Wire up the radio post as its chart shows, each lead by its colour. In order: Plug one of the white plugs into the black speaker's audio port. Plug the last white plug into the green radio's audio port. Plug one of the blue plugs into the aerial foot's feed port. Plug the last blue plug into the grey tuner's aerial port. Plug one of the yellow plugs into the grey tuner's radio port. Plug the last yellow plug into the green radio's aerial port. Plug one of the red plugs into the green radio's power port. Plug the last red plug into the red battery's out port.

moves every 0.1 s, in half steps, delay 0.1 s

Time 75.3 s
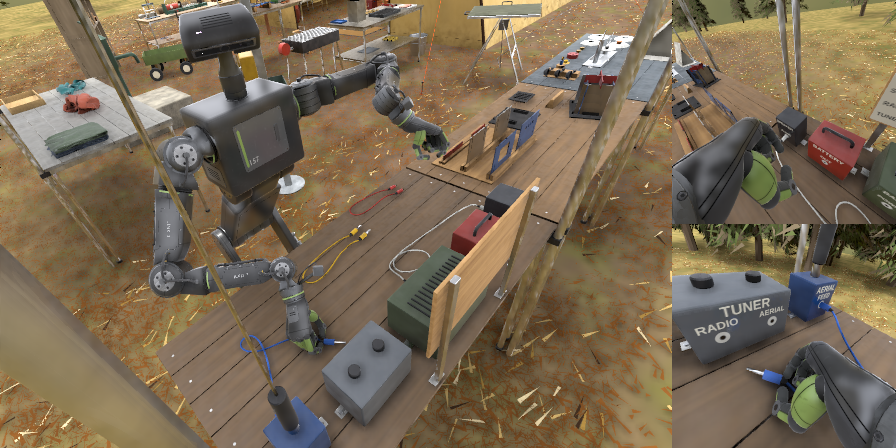C540 R467706370546588491482500402006t517532606i518562608m506544575r490540566l479540559e372661396 L557639474512589455404499473010t517471606i517435608m506456574r490460566l478460559e530597565

hold
R498500499
R498502499
hold
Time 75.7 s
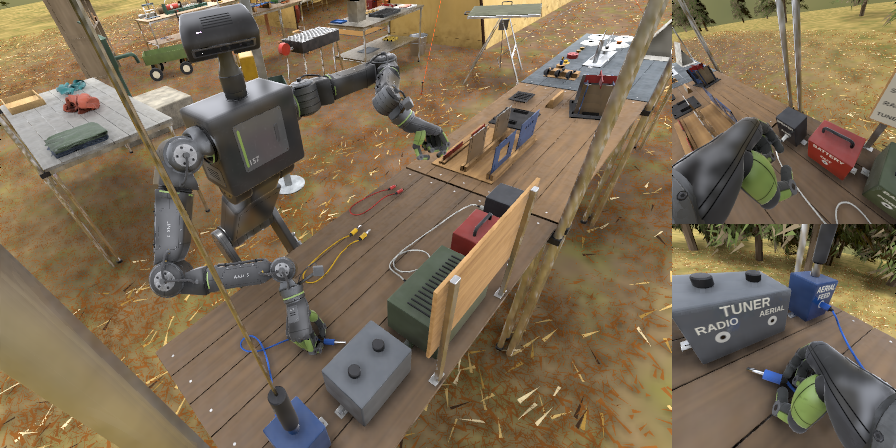C540 R467707370546588491482500402006t517532606i518562608m506544575r490540566l479540559e372661396 L557639474512589455404499473010t517471606i517435608m506456574r490460566l478460559e530597565

hold
Rt500505500i501495500
hold
Ri501495500
Ri500495500
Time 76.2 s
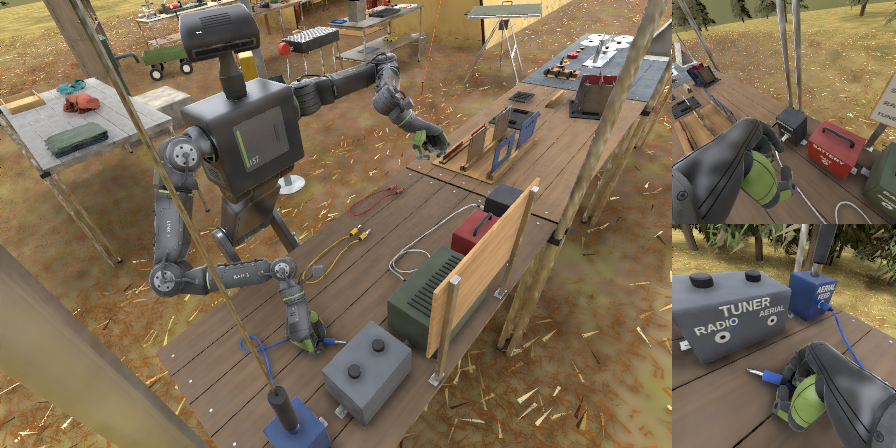C540 R467707370546588491482500402001t518535606i519558608m506544575r490540566l479540559e372661396 L557639474512589455404499472010t517471606i517435608m506456574r490460566l478460559e530597565

Rt500500499i500497499m500500499
Rt500505497i501493496m500500497r500500498l500500498
Rt501510494i502489493r500500497
Rt501509496i502491495m500500497l501500497
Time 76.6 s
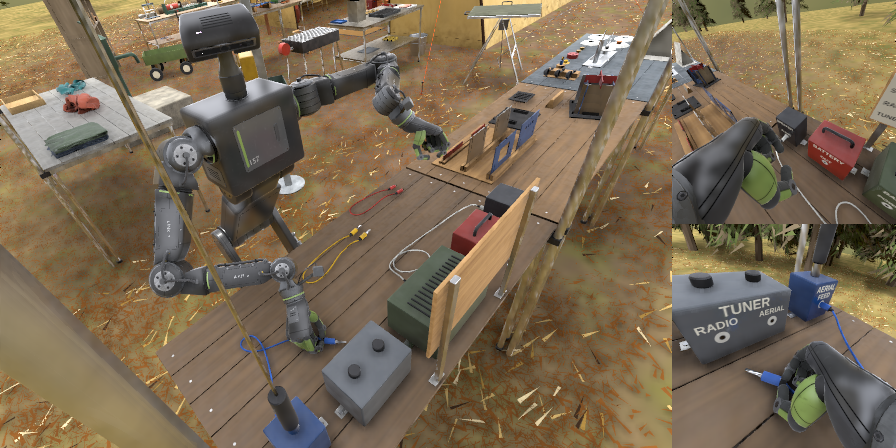C540 R467707369546588491482500402000t518537605i519555607m507544573r490540565l479540558e372661396 L557639474512589455404499473010t517471606i517435608m506456574r490460566l478460559e530597565

R496496501t500505498i500495497m500500497r500500497
R496488501t500504499i499496499m500500497r500500497l501501498
R498472500i500496498m500500497r500500497l500500498
R500452500i501495498m500500497r500500497l500500498
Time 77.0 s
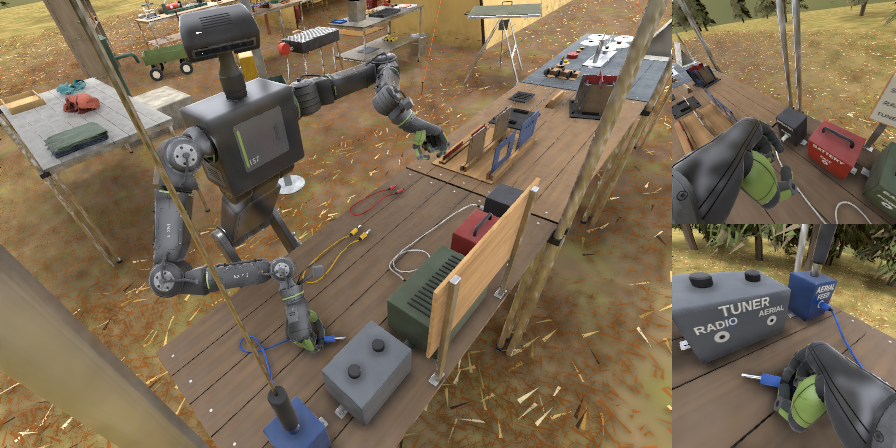C540 R466705370546588491482500402000t517537606i519554608m507544569r490540561l479540555e372660395 L557639474512589455404499473010t517471606i517435608m506456574r490460566l478460559e530597565

R500436500t501505498m500500497l500500498
R498424500m500500497r500501497l500501498
R498430500e507482478
R498450500m500501497l500501498
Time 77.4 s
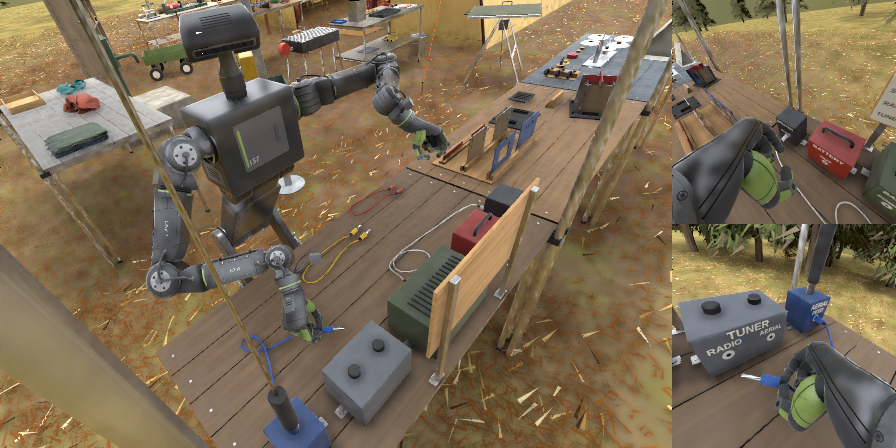C540 R467691370546588491482500402000t517537606i519554608m507544565r491541558l479541553e373657392 L557639474512589455404499473010t517471606i517435608m506456574r490460566l478460559e530597565

R498474500r499501499
hold
hold
Rr500501499
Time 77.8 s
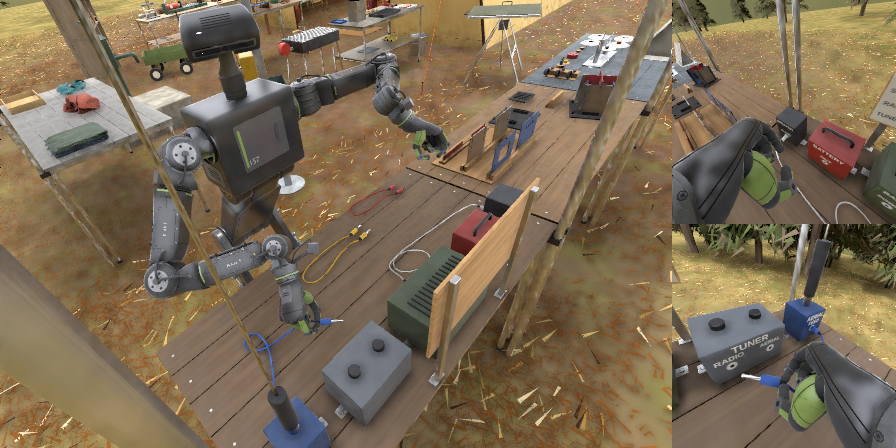C540 R467687370546588491482500402000t517537606i519554608m507545563r490542556l478541551e374656391 L557639474512589455404499472010t517471606i517435608m506456574r490460566l478460559e530597565

hold
R494498501502502500500
R488500501504510501500
R478502501508522500500
R466506502511532501500
R459508502513540501500
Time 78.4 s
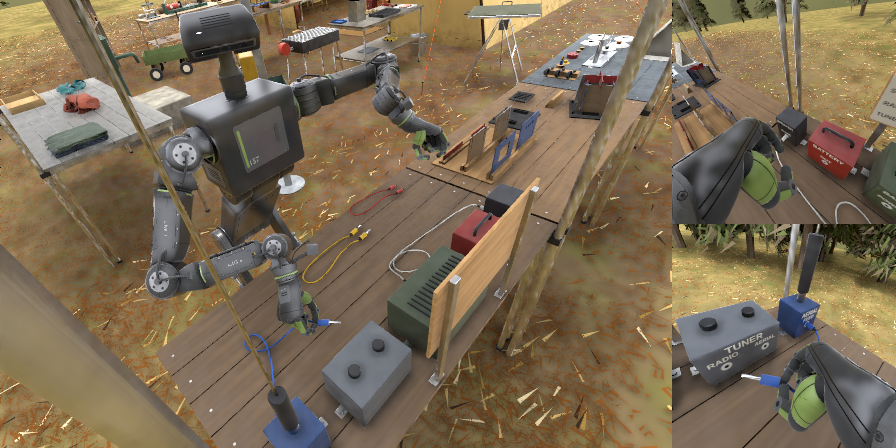C540 R464687370545589491474503403000t517537606i519554608m507545563r490542556l478541551e374657392 L557639474512589455404499472010t517471606i517435608m506456574r490460566l478460559e530597565

R457508502514542499500
R460512497516544496500e504514517
R469520491516544496500e510514516
R487530483514542497500
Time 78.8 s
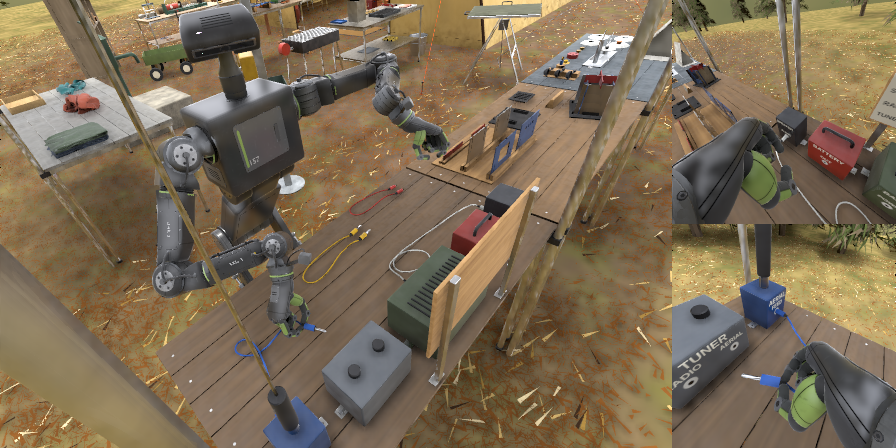C540 R456689370543589486446513417000t517537606i519554608m507545563r490542556l478541551e375661396 L557639474512589455404499473010t517471606i517435608m506456574r490460566l478460559e530597565

R508538475513542495500
R520534474511536493500
R518524479507526496500t501506498i501494497
R513512486503514497500t501505498i501495497r500501500
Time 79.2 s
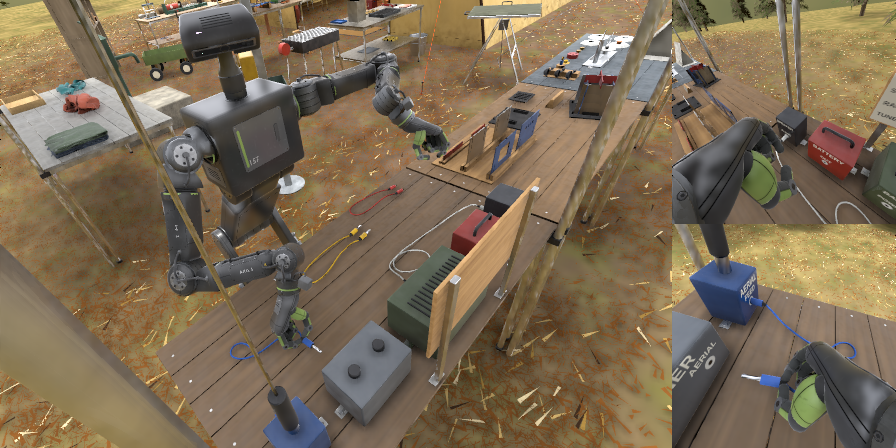C540 R457698364541589482423524441000t517537606i519554608m507545563r490542556l478541551e385665401 L557639474512589455404499472010t517471606i517435608m506456574r490460566l478460559e530597565

R508502490501506498500
R504498493
R503498495i501494497
R501498498
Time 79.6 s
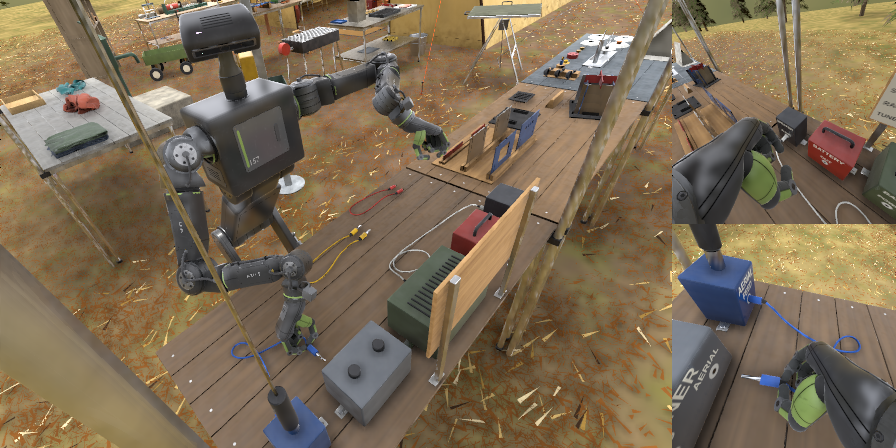C540 R459699362541589481420525445000t517537606i519554608m507545563r490543556l478541551e387665401 L557639474512589455404499473010t517471606i517435608m506456574r490460566l478460559e530597565

hold
hold
R498498500
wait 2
R508496492
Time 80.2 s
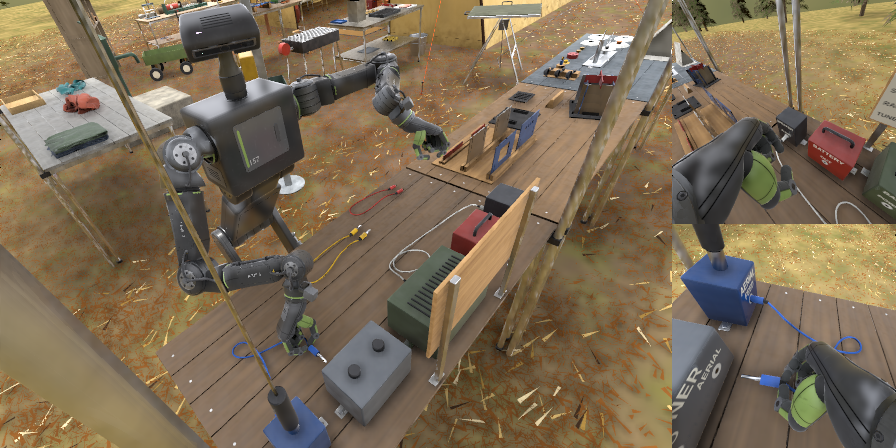C540 R459699362541589481420525445000t517537606i519554608m507545563r490543556l478541551e387665401 L557639474512589455404499472010t517471606i517435608m506456574r490460566l478460559e530597565

R517492484
R518490481498502499500
R517490484
R516492488e516490490
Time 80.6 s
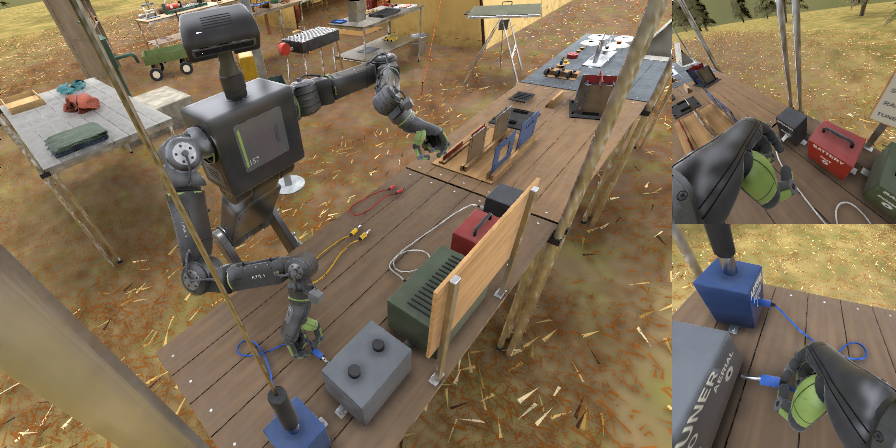C540 R463698359541589480420525446000t517537606i519554608m507545563r490543556l478541551e391665400 L557639474512589455404499472010t517471606i517435608m506456574r490460566l478460559e530597565

R510496489
R506498490
R505498495
R503498495
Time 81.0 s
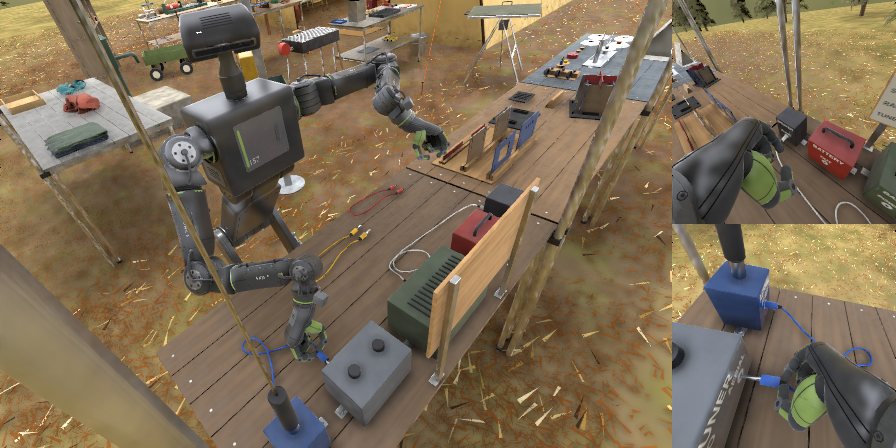C540 R466697356541589480420525446000t517537606i519554608m507545563r490543556l478541551e394663398 L557639474512589455404499473010t517471606i517435608m506456574r490460566l478460559e530597565

R503498495
hold
hold
hold
R501498498
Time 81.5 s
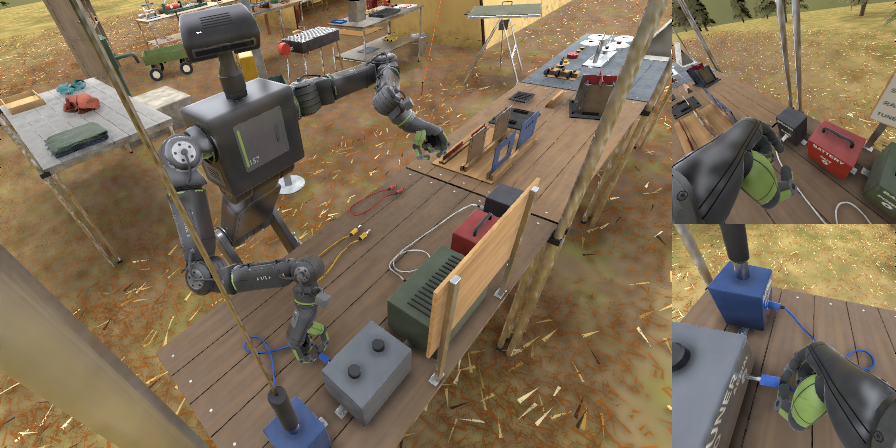C540 R466697356542589480420525446000t517537606i519554608m507545563r490543556l478541551e395663398 L557639474512589455404499473010t517471606i517435608m506456574r490460566l478460559e530597565

R504498493
R506498492
R506498492
R508498492t501506497
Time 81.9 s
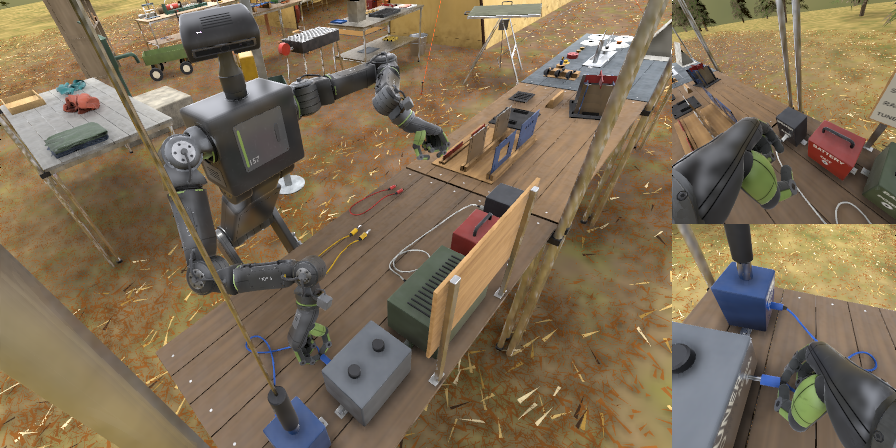C540 R468697354541589480420525446000t516537606i519554608m507545563r490543556l478541551e396662398 L557639474512588455404499472010t517471606i517435608m506456574r490460566l478460559e530597565

R510498489t502507497i501493496
R512496489t502508496i501492495
R510496489t503510495i502491494
R510494489t503511495i502490494
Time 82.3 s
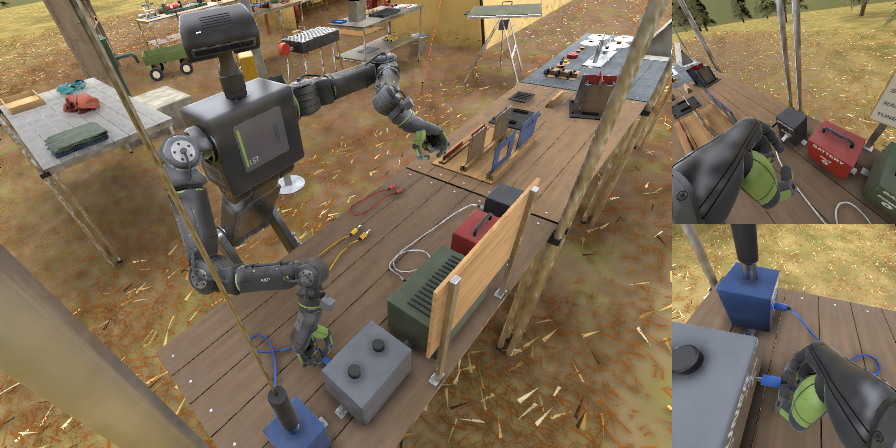C540 R469697353541589480420525446000t516537606i519554608m507545563r490543556l478541551e398661397 L557639474512588455404499473010t517471606i517435608m506456574r490460566l478460559e530597565

R513494486t503511494i502488493
R517492484
R518492483t502511494
R517494485
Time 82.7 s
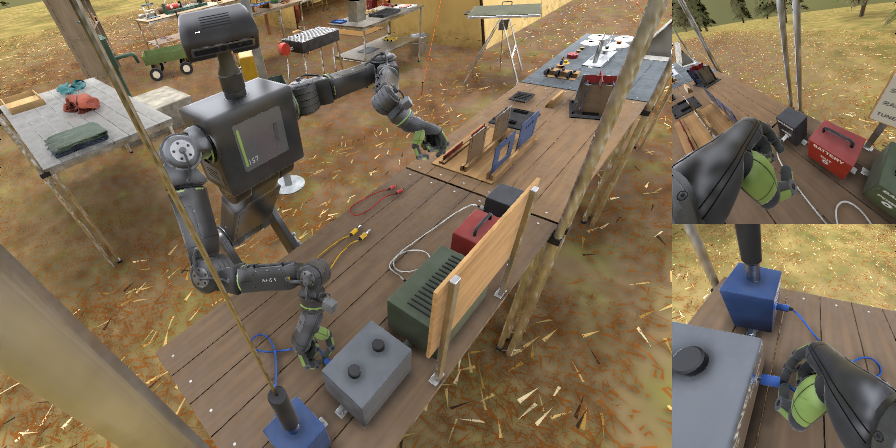C540 R470697352541589480420525446000t517538606i521554607m507545563r490543556l478541551e400661397 L556638474512588455404499473010t517471606i517435608m506456574r490460566l478460559e530597565

R514494488
hold
hold
hold
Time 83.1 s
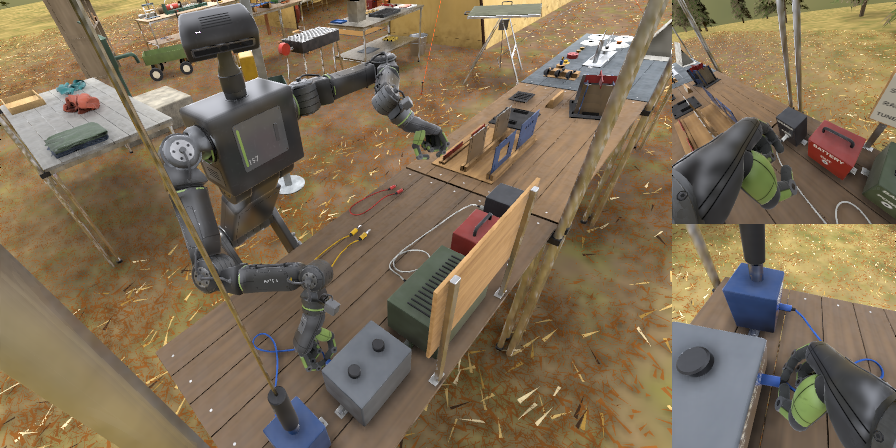C540 R471697351541589480419525446000t517538606i521554607m507545563r490543556l478541551e401660397 L556638474512588455404499473010t517471606i517435608m506456574r490460566l478460559e530597565

R512492489
R515490486
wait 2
R508492492
R503496495
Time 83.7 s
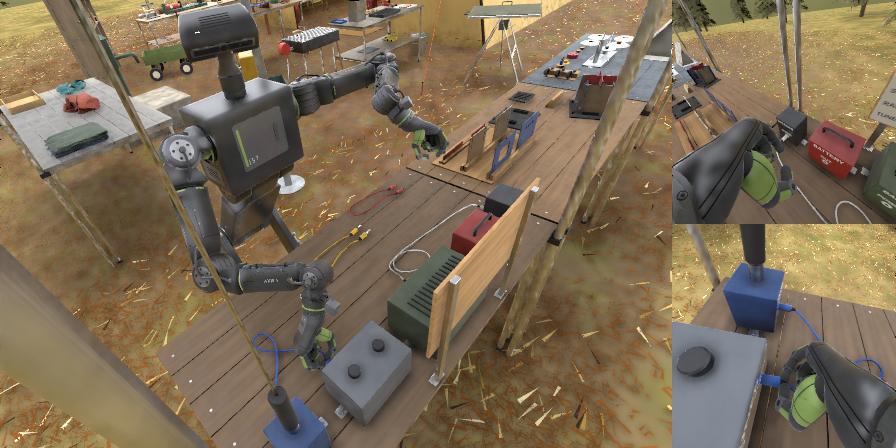C540 R471697351541589480419525446000t517538606i520554608m507545563r490543556l478541551e401660397 L556638474512588455404499473010t517471606i517435608m506456574r490460566l478460559e530597565

R498498499
R496498501
hold
hold
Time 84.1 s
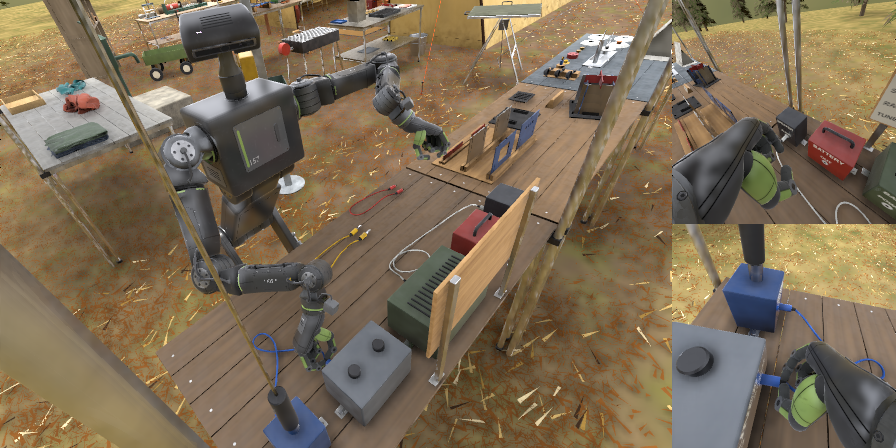C540 R471698351541589480420525446000t517538606i521554608m507545563r490543556l478541551e400661397 L557639474512589455404499472010t517471606i517435608m506456574r490460566l478460559e530597565

hold
Rt502509495i500490494m500500501
Rt501502498i499497497m500499505r500500503l500500503
Rt501495500i498506499m500501507r500498505l501498507
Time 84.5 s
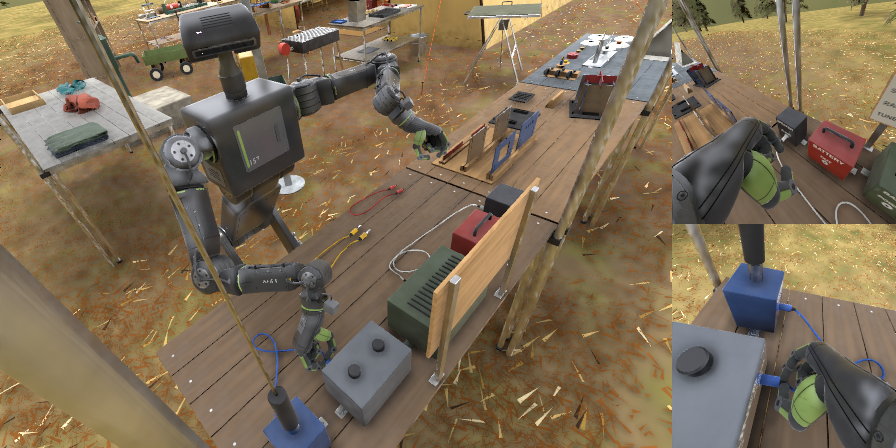C540 R471697351541589480420525446000t517537606i521554608m507545564r490543557l478541552e400661397 L557639474512589455404499472010t517471606i517435608m506456574r490460566l478460559e530597565

Rt500492502i498510500m500499509r500497508
Rt500491502i498511500m500499507l500499502
R496498501t500494501i498506501r500499504l500500502
Rt500498499
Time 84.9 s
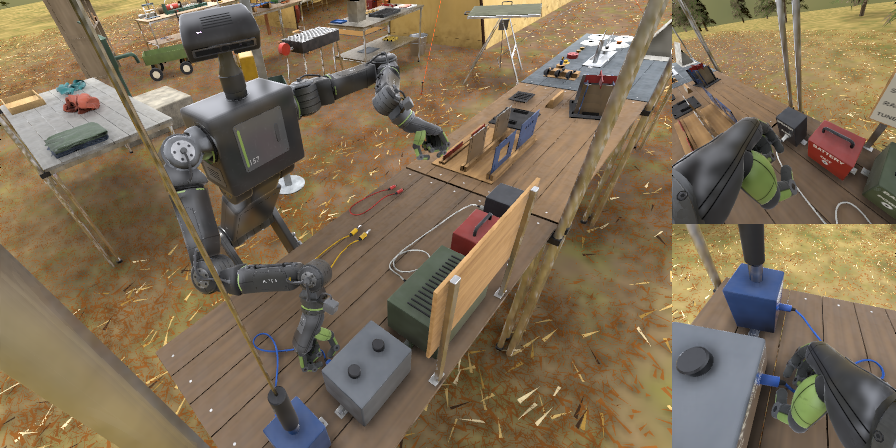C540 R471697351542589480420525445010t517529608i518564607m507544573r490540564l479539557e400661397 L557639474512589455404499473010t517471606i517435608m506456574r490460566l478460559e530597565

Rt501501499
Rt500501499i500499500r500500501l500500501
R498498500
R495492503
R490480509
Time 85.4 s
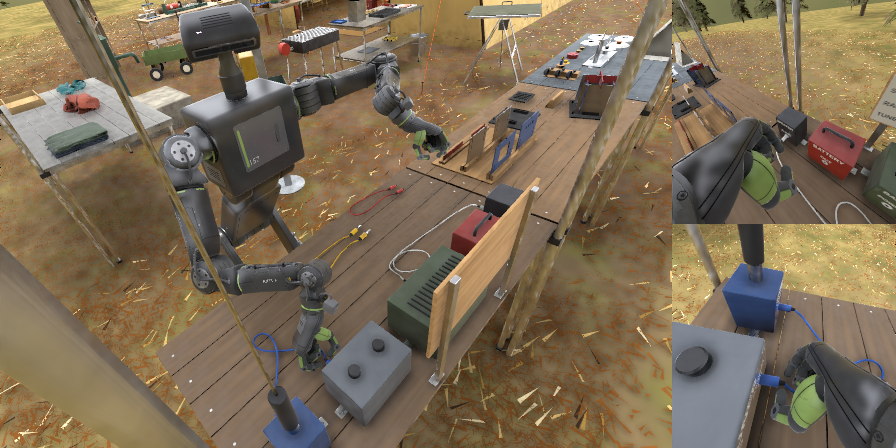C540 R470697352542589480420525445010t517529606i518565608m507544574r490540566l478539559e399661397 L557639474512589455404499472010t517471606i517435608m506456574r490460566l478460559e530597565

R480462517e484498492
R468442529e477496489
R466442531
R477458522e485494489
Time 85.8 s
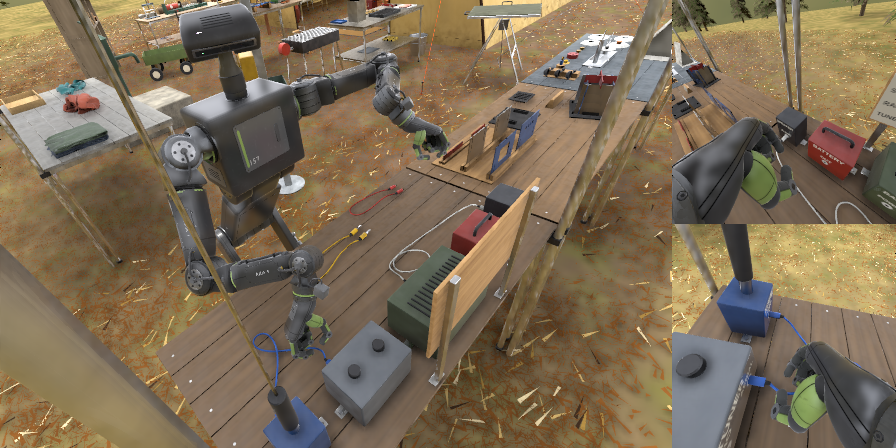C540 R465686357542589480420525445010t517529606i518565608m507544574r490540566l478539559e395661396 L557638474512588455404499473010t517471606i517435608m506456574r490460566l478460559e530597565

R492468516500498498500e477450442
R484478512500500500500e464416412
R472484511e469438442
R477482514e480462470
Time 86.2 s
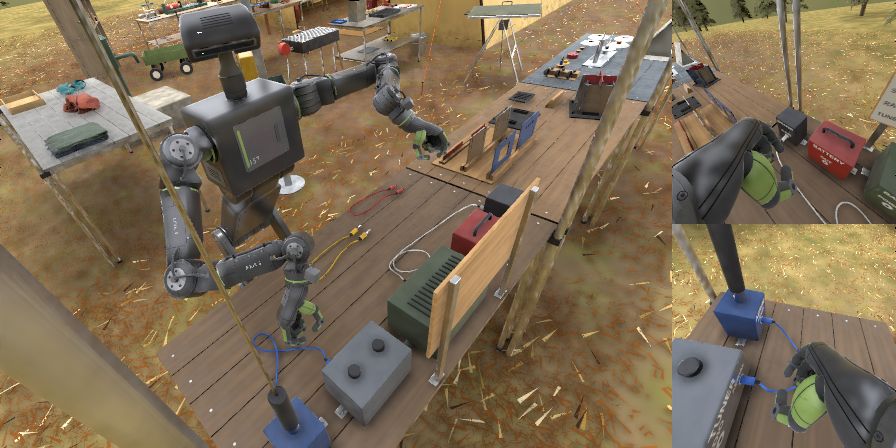C540 R462682360542588479420525445010t517529606i518565608m507544574r490540566l478539559e389649383 L557639474512589455404499472010t517471606i517435608m506456574r490460566l478460559e530597565

R483478515e486460470
R483478515502500500500e486458470
R483480515e488464476
R487488507e495478487
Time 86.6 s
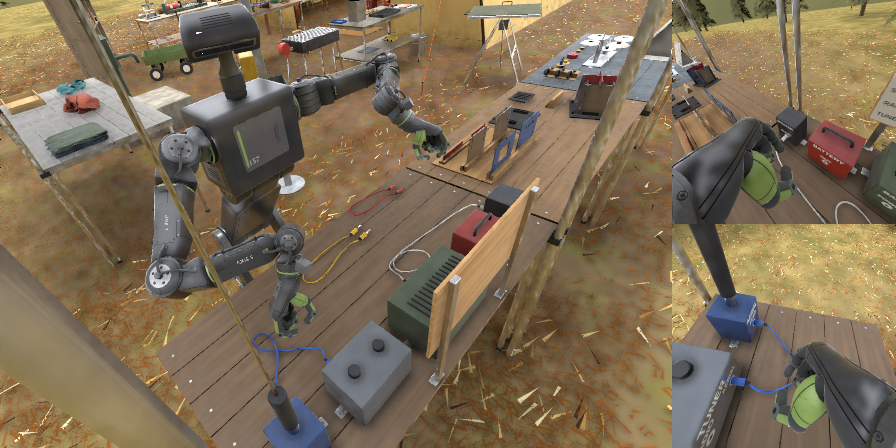C540 R459678363542588480420525446010t517529606i518565608m507544574r490540566l478539559e386643379 L557639474512589455404499473010t517471606i517435608m506456574r490460566l478460559e530597565

R494496501
hold
hold
B499501500
B496507500
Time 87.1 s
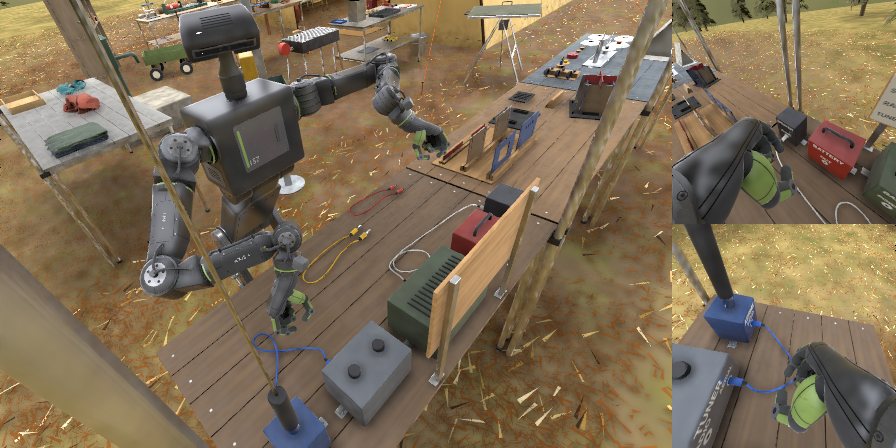C540 R458677364542589480420526446010t517529606i518565608m507544574r490540566l478539559e385640377 L557639474512589455404499472010t517471606i517435608m506456574r490460566l478460559e530597565

B491519500
B485531500
B479541500
B475548501
